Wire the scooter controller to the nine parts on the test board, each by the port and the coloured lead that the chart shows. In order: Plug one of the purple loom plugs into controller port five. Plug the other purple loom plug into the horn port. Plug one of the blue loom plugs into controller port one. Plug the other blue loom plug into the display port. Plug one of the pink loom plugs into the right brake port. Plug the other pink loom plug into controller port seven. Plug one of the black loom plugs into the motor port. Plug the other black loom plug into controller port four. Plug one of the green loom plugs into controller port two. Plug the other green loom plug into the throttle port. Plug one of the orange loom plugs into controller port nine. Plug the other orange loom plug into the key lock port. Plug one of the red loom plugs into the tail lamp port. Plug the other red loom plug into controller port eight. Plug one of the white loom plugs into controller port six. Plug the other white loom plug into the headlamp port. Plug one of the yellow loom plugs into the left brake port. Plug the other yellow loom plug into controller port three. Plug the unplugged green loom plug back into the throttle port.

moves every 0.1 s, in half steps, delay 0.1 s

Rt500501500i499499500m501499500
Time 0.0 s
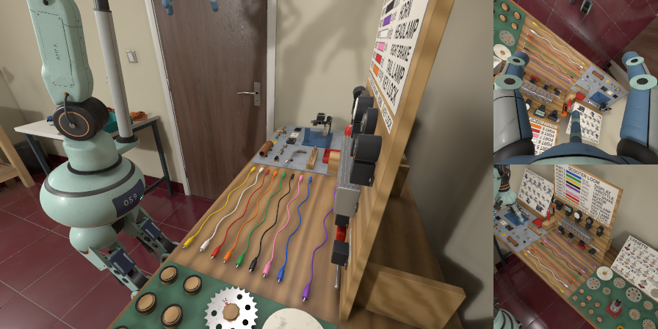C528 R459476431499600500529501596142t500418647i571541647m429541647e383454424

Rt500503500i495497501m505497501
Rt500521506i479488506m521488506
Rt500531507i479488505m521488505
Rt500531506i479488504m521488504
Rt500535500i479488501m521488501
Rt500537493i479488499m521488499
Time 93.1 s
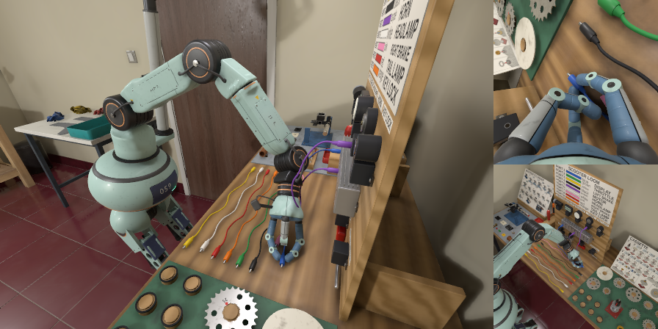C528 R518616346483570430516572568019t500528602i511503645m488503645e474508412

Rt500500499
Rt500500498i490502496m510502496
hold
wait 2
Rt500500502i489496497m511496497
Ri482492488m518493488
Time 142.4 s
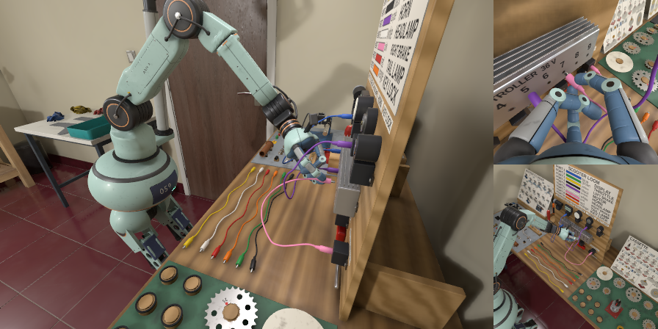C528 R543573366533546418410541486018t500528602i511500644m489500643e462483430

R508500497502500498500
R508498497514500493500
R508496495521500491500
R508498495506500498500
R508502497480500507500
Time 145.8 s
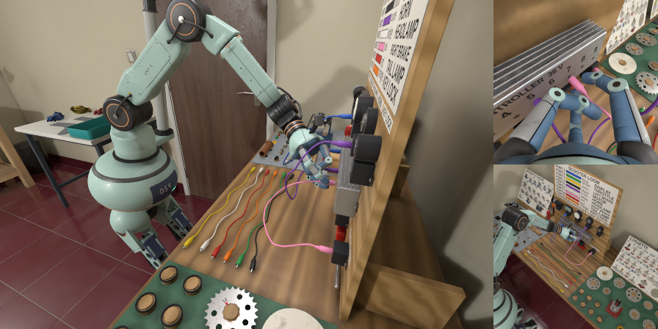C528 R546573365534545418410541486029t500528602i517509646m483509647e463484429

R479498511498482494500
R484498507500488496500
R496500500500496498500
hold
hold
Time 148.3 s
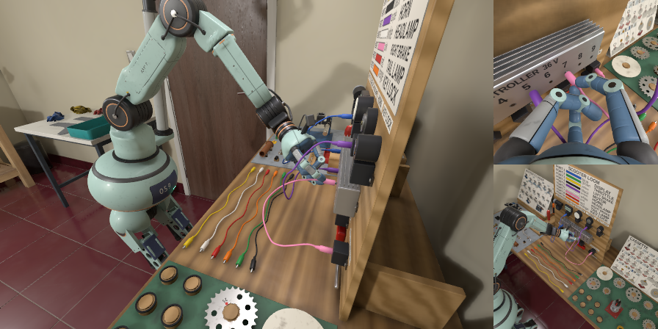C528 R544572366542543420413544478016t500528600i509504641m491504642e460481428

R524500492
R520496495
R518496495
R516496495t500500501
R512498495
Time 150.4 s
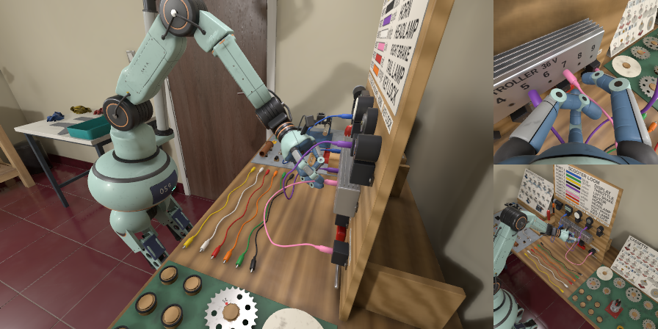C528 R544573366543543421413544477030t500528602i517510646m483510646e460481428

hold
hold
R489490517t500500501
R475480538
R456470557
R439466570500502500500t500500501
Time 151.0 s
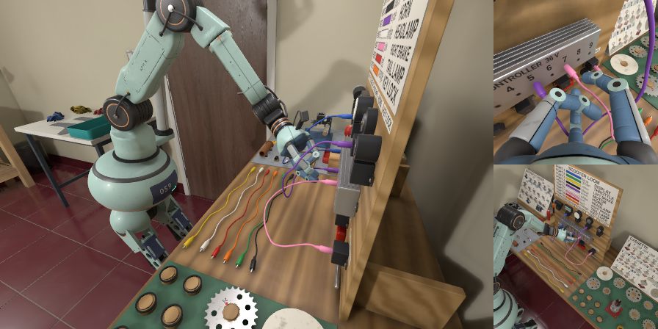C528 R540570371543543421413544477029t500528602i517509646m483509646e458478430

R421466576502510496500
R405468579505520490500
R399476571509534479500
R398484559510546473500
R399494545512554469500
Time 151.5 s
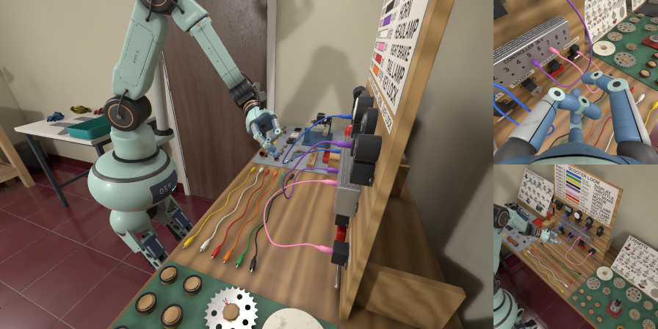C528 R516562391534542416417555494029t500529602i517509646m484509646e444466440

R398504537514558467500
R397516523514558467500
R400528507512558467500
R413544486512556467500
R426560469514556467500
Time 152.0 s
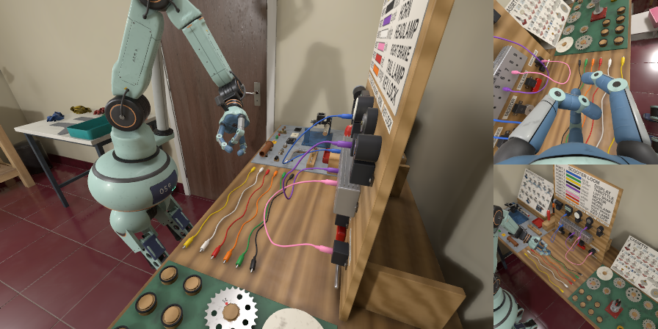C528 R488566398504546412447576538029t500529602i517509646m484509646e439464445

R445570452514556467500
R462576440514556469500
R473580434514556467500
R483582429514554467500
R489586427512548469500
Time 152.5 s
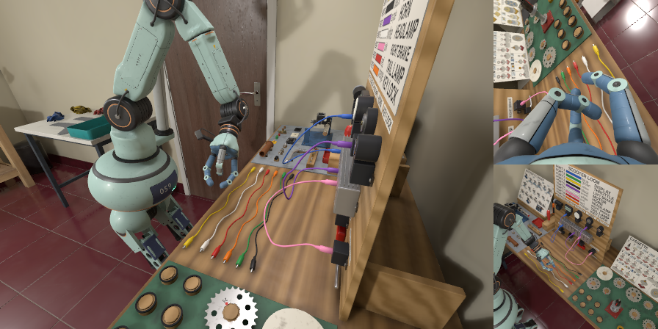C528 R475587383477560423499579562029t500528602i517509646m484509646e449470436

R495588424510540473500
R513578423507526481500
R537562423503514490500
R569536431
R592510438
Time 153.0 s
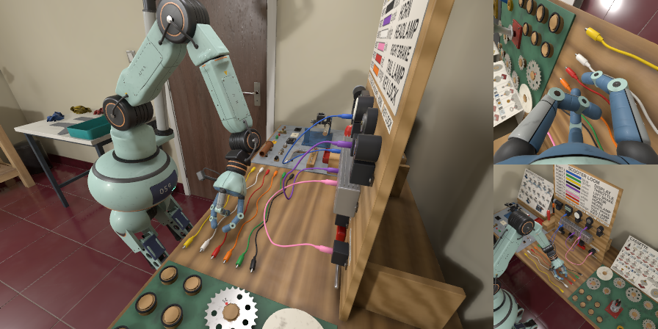C528 R479608362468569436530572562029t500529602i517509646m484509646e461485419

R597494447
R589488458
R570490469
R549496479
R525498490
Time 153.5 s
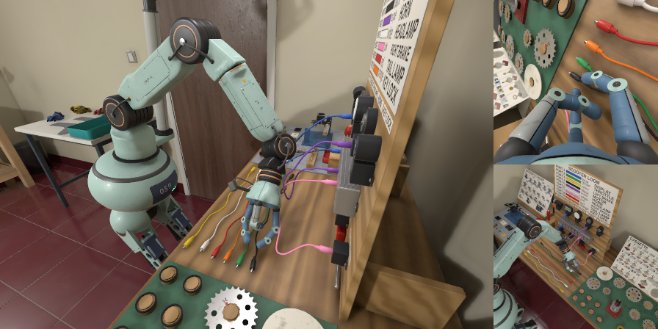C528 R501607350468570436530572563029t500529602i517509646m484509646e468497414

R510500497
hold
hold
R491506485500496500500
R482514471500492500500
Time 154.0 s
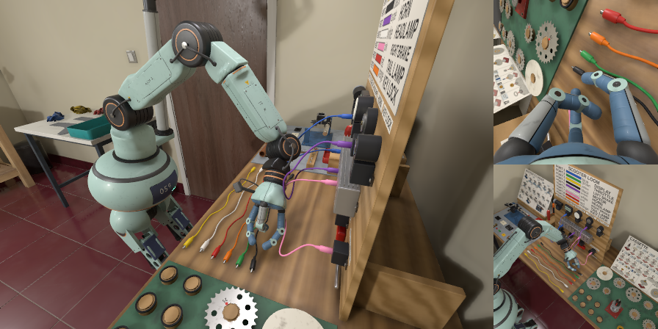C528 R503607349469569435530572563029t500528602i517509646m484509646e469499414

R480522469500492500500
R486528477500492500500
R493528486
R498524494
R500520500
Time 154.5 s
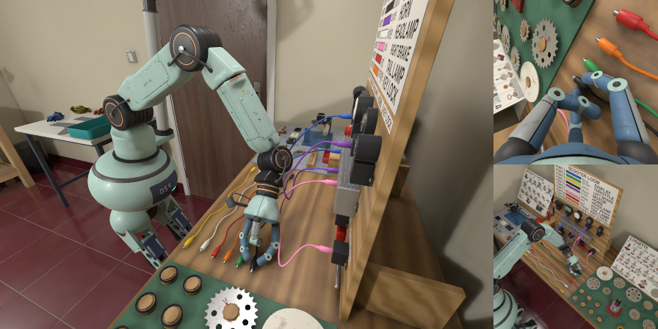C528 R499613343473569433526572564029t500528602i517509646m484509646e469501409

R500516500
R500512500i500503501
Ri501507502m499502501
Ri502511504m499505502
Ri504514504m498508503
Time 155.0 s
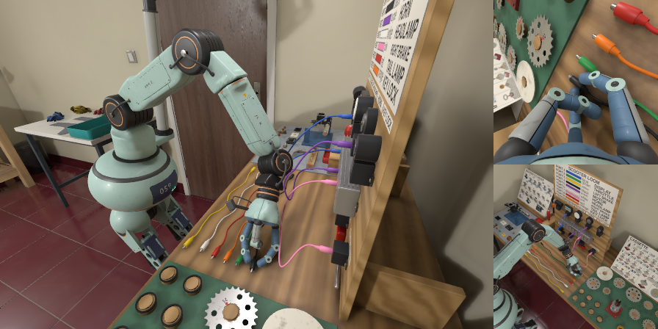C528 R499615343473569434526572565025t500529602i515506646m484507646e470503409

Ri506516504m497510503
Ri508518504m497512504
Ri494504502m509501501
Ri483493492m517493492
Rm516493492
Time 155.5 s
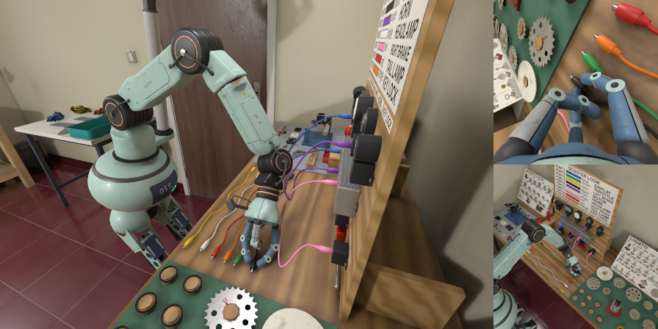C528 R499615343473569433526572564024t500529602i514508647m487508647e470503409

Ri486497493m511497494
Ri488501495m511501496
Ri488503496m511503496
Ri489503496
hold
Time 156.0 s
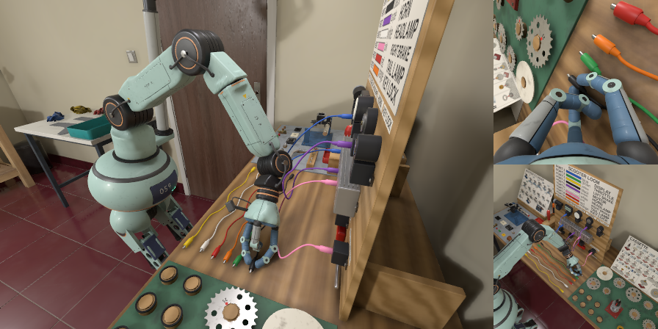C528 R499616343473569433526572564020t500528602i511504645m488504646e470503409

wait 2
Ri482492488m519492488
Rm519493488
hold
Ri482497491m518498491
Rt500500499m517499492
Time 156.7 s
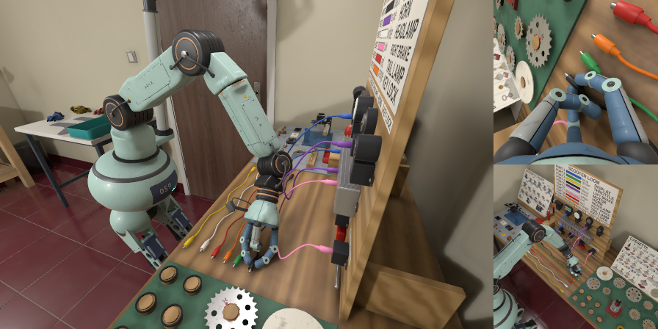C528 R499616343473569433526572564018t500528602i511500643m489500644e470503409

Rt500500498
Ri483498491
hold
hold
hold
R494488506
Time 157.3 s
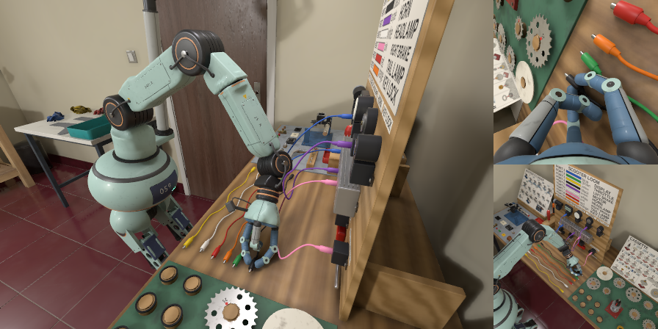C528 R499616343473569433526572564018t500528600i511501644m488500644e470503409

R485476517
R464470529
R440470538
R419478546500498500500
R407484554
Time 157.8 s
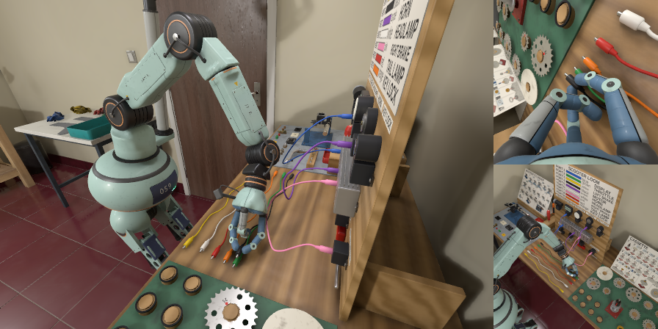C528 R489610350474569433526572564018t500528601i511501644m488500644e466494412

R408490562502492504500
R419494572502482506500
R447496582501474508500
R486496587499468508500
R524494593501458510500
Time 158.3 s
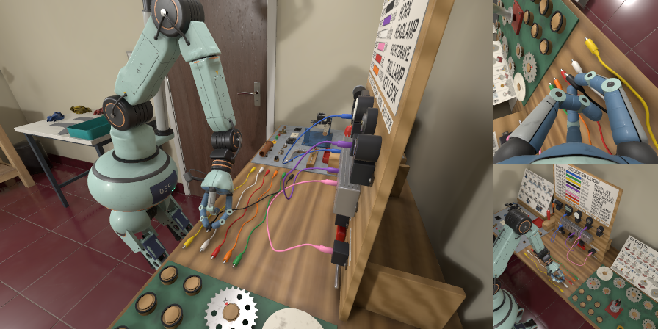C528 R471607369483569429512573568018t500528600i511501644m488500644e458482421

R554492593501450512500
R576490585501448512500
R590486578501446510500
R599482569501444510500
R602478559501444510500
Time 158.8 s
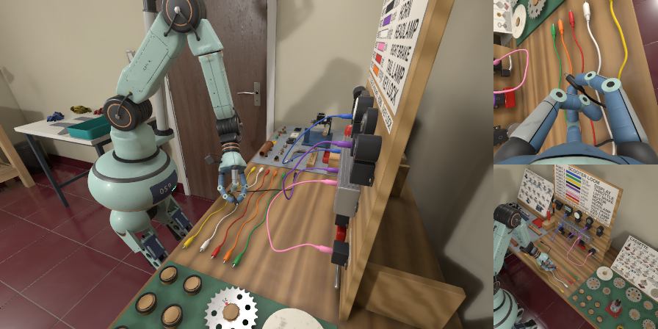C528 R490604392511568427472572563018t500528601i511501644m488500644e459478436

R609476547501444510500
R614474532501442510500
R617478514501442510500
R622482498499444510500
R625488483501450508500
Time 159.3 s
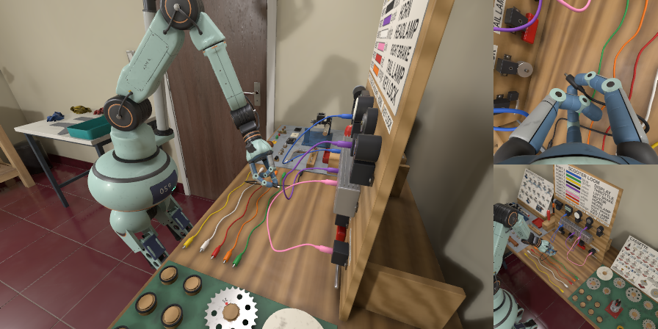C528 R521598402538571440437567539018t500528600i511501644m488500644e457476439

R620490474500460506500
R610492468500472504500
R594496468500484500500
R572496471500492498500
R549496481
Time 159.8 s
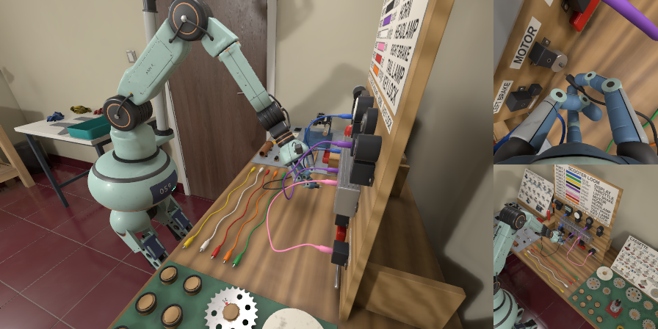C528 R550597395548573452425563520018t500528601i511501644m488500644e463483433

R527498488
hold
hold
R500498498
hold
R502500498
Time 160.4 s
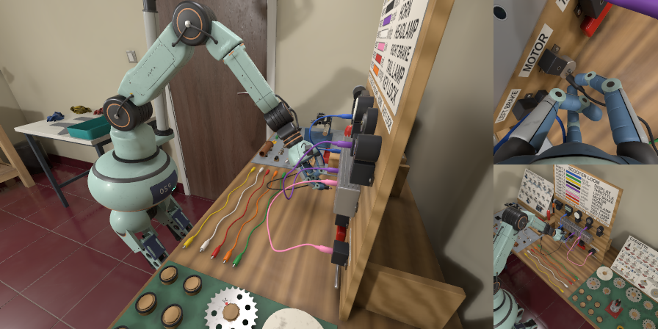C528 R555597393549573452425564520018t500528600i511501644m488500644e466486432

R512500493500498500500
R519500491
R518502493500498500500
R516504495
R512502497
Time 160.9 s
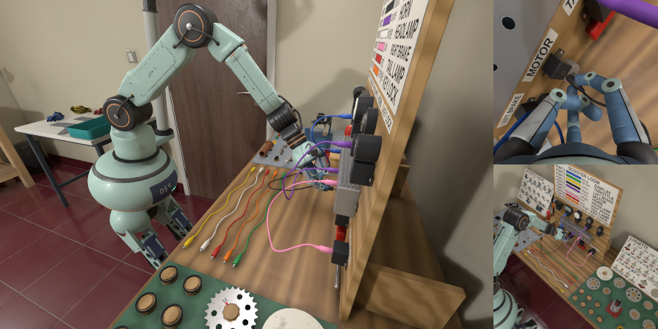C528 R558597392550573453425564519018t500528600i511501644m488500644e467488431

R510498497502500500500
R508498495508500497500
R506498496512500495500
R506498496502500498500
R508500495490500503500
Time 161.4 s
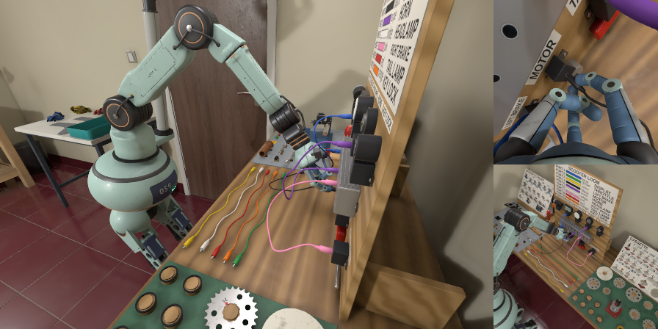C528 R560597391551574456426564521018t500528600i511502644m488501644e467489429

R510502497484500507500
R508500497484500507500
R506500498496500500500
R504500496508500495500
R504500496508502495500
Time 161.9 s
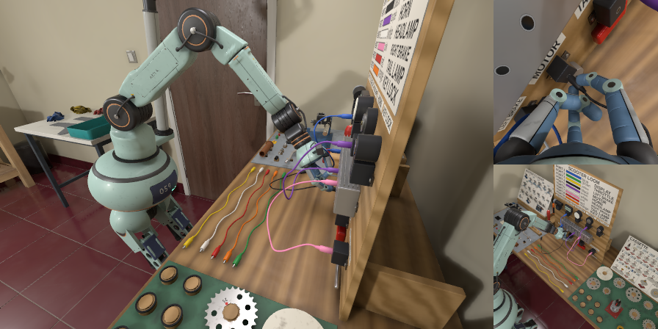C528 R560596391549572451424563516019t500528600i511503644m488502645e469490431

hold
hold
hold
Rt500500502i501502498m499502498
Ri508505499m492505499
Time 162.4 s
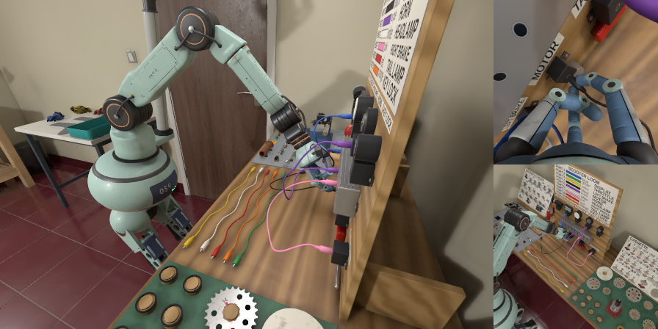C528 R560596391550573453425563519019t500528600i511503644m488502645e468490430

Ri508505499m492505499
Ri509504498m491504498
Rt500500499i505504502m495504502
Rt500500498i500502503m500502503
Ri496501503m504501503
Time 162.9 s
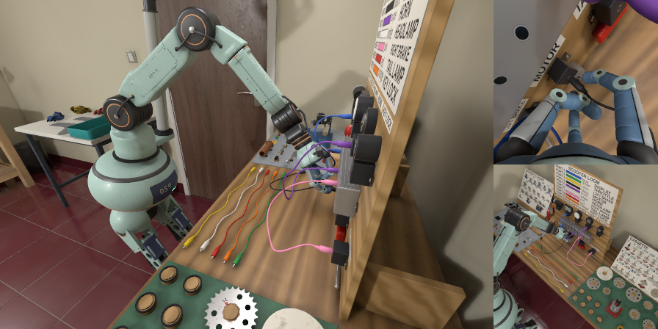C528 R561597390550573453425564519034t500528602i521509643m479509644e468490430

Ri496500503
Rt500500501m503500501
Ri499500501
Rt500500502
Rm501500500
R498500500500498500500
R486498503498492494500
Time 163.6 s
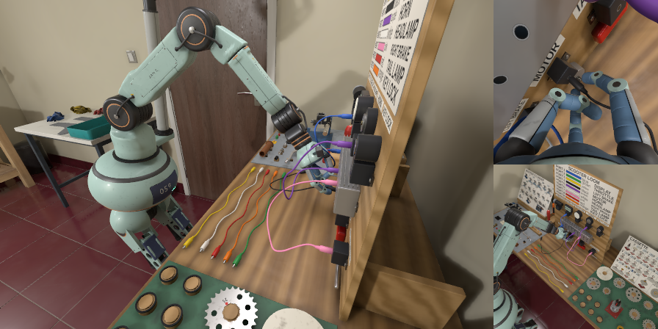C528 R561597390550573453425564519029t500529602i517510647m483509647e468490430

R476496508495486488500
R483496509
hold
R500502500500498500500
hold
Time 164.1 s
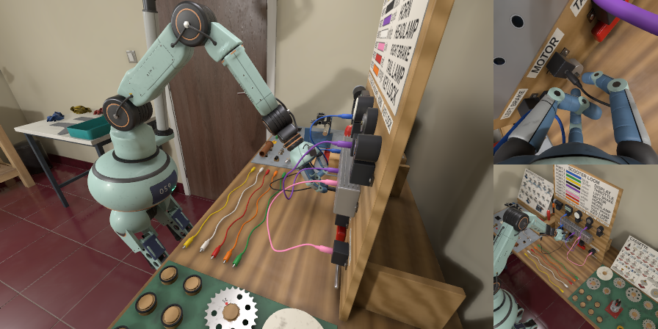C528 R558596392557569455428568512029t500529603i517510647m483509647e466487430

hold
hold
Ri491495500m508496500
Ri482490490m518490490
Ri482490490m518490490
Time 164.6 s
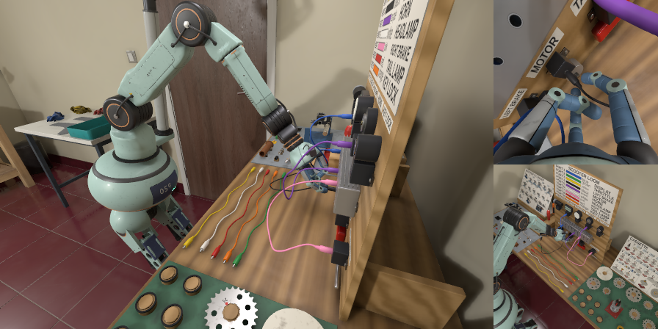C528 R558596392557569455428568511024t500529603i514508647m486508647e466487430

Ri483490488m517490488
Ri482493488m518493488
Ri481495488m519495488
R502498500
hold
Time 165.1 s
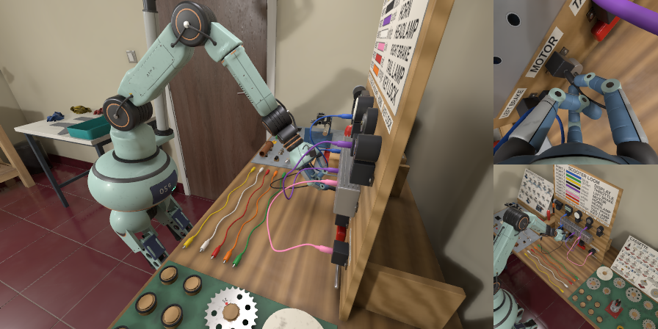C528 R558596392557569455428568512015t500528603i509501643m491501643e466487430

Rt500500499
Rt500500498
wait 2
R508498497
R516498497
R522498495
R528498492
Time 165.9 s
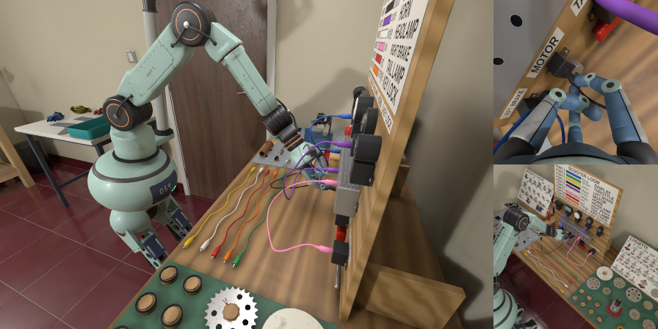C528 R558596392557569455427568512015t500529601i509502643m492503643e466487430

R531500490t500500502
R533502488
R531502488t500499500
R527500488
hold
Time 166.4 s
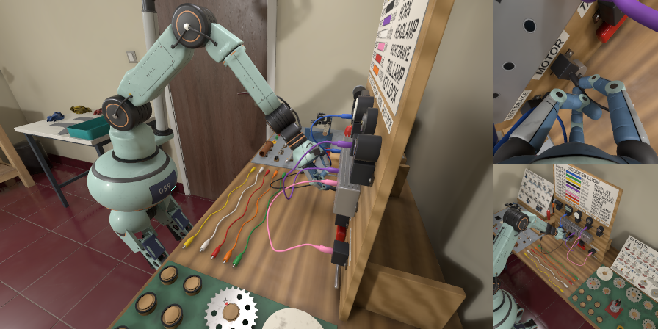C528 R560595392556569455427567512020t500528602i509509643m492509643e467488430

R519504489
R506506496
R490510501
R492508501
Rt500501502
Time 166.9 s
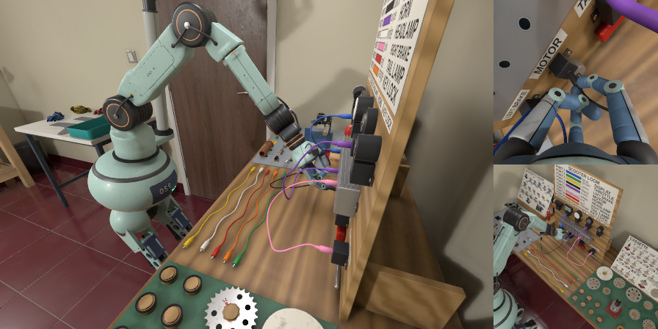C528 R559596392557569455427568512015t500528601i509504643m491504643e466487430

Rt500501501i482496489m519496489
Ri482496490
Rt500500499
R508496497t500500498
R516494495
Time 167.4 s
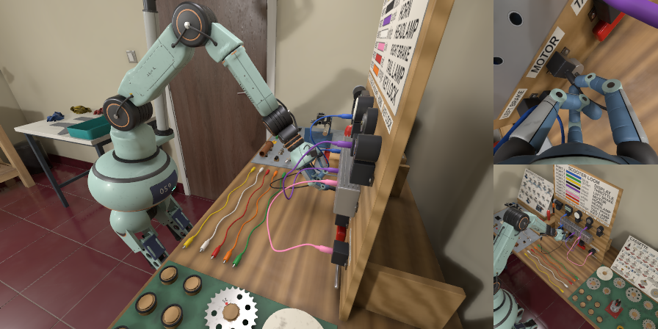C528 R558596392557569455428568512015t500528602i509502643m491502642e466487430

R522494493
R527496490
R531498488
R535500486t500500502
R533502486
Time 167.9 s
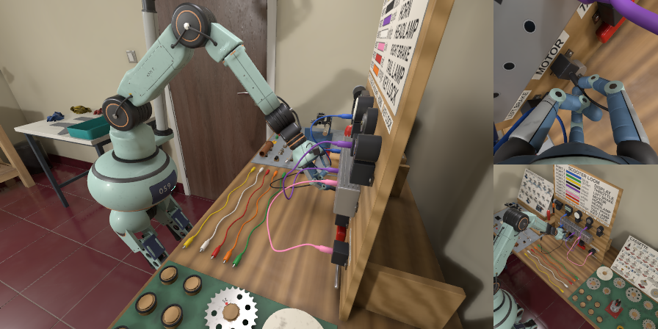C528 R560595392557569455427567512020t500528600i509509643m492509643e467488430

R529500486
R523498488
R517498491498500496500t500500499
R500504498
R486508503
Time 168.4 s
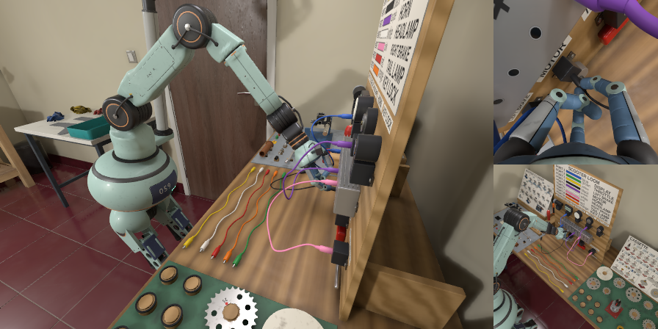C528 R561595391556569455427567512023t500528602i509512644m491512644e467488430

R488506503
R494500502
Rt500500501
Ri482496490m519496489
Ri500501498m501501498
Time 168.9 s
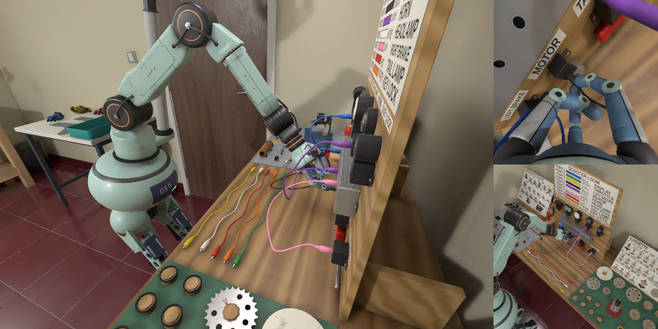C528 R559596392557568455428568511015t500529601i509502643m491503643e467488430

Ri508505499m492505499
Ri508505499m492505499
Rt500500499i508505499m491505499
Rt500499498i506505502m493504502
Ri502503504m498502504
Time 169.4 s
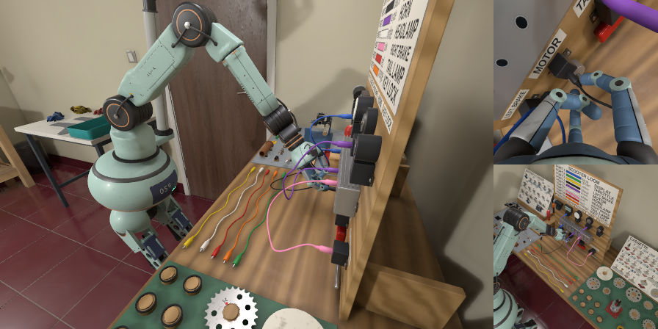C528 R559596392558568455428568511028t500528602i517507642m483508641e466487430

Ri499501504m501501504
Rt500500501i498500503m502500503
hold
Rt500501502m501500501
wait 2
R481492509
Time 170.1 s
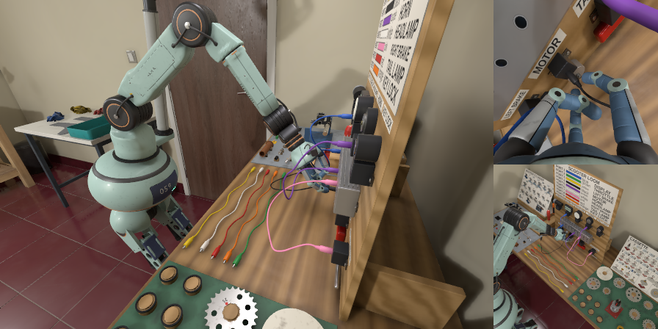C528 R559596392557568455428568511029t500528602i517509647m483510647e466487430

R459484521
R436482532
R417488540500500504500
R397496545503496512500
R387502548505490522500
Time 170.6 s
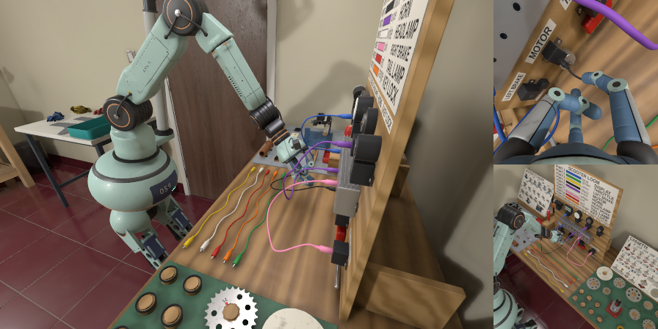C528 R546592399557568455428568511029t500529602i517509647m483510647e459479433

R383506552512480531500
R389510552518474535500
R399512553520472531500
R411514552524472526500
R431514545521474519500
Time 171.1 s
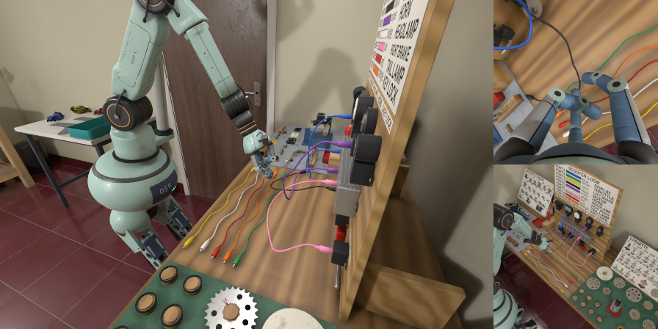C528 R516594413545585473412547503029t500529602i517509647m483510647e443467435

R458512537517480509500
R474512532512484505500
R478510528510488505500
R478508528510488503500
R480508527510486501500
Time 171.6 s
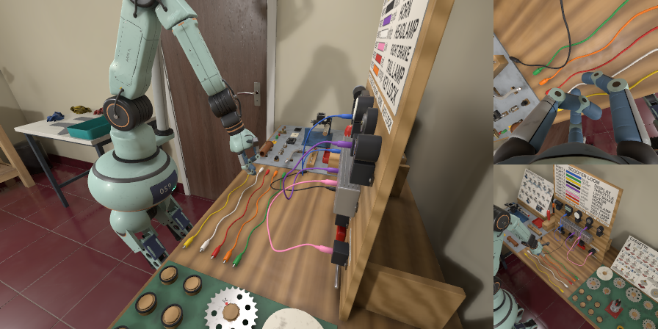C528 R504597424539592493408538493029t500529602i517509647m483510647e438464435

R485510539514482499500
R497514568520472495500
R512518593525460488500
R531518598525458480500
R550518585522462472500
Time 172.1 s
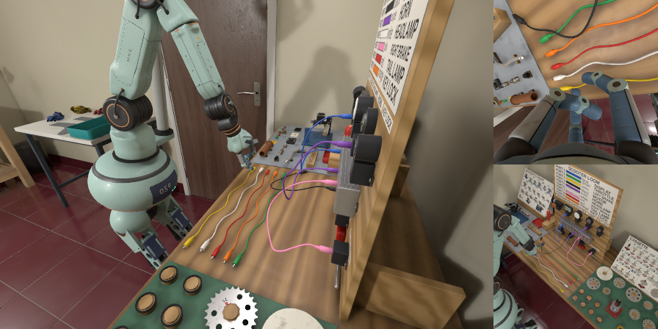C528 R502600440540590516412543477029t500529602i517509647m483510647e441465435

R574516559516470467500
R596512528510480463500
R612510496504490466500
R617510474500496472500
R610510466499498484500
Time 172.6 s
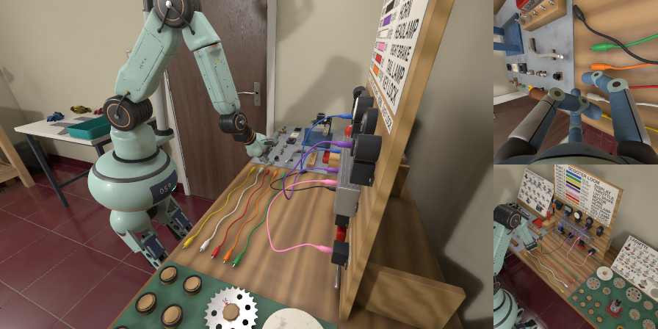C528 R524604453556574537435567464029t500529602i517509647m483510647e457477433

R592510468500500494500
R566510475
R543510483
R521506491
hold
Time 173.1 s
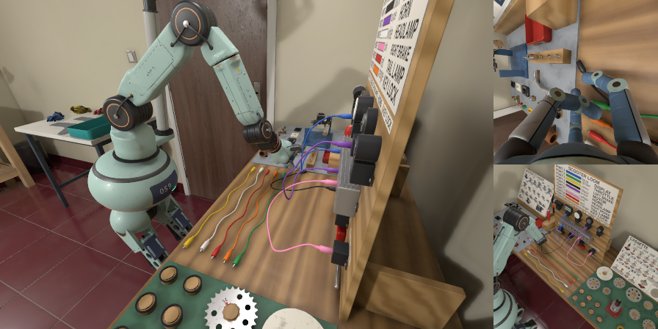C528 R546607446561570537440571464029t500529602i517509647m483510647e466487429

hold
hold
R515508507500506500500
R529516514500510500500
R531524514500512500500
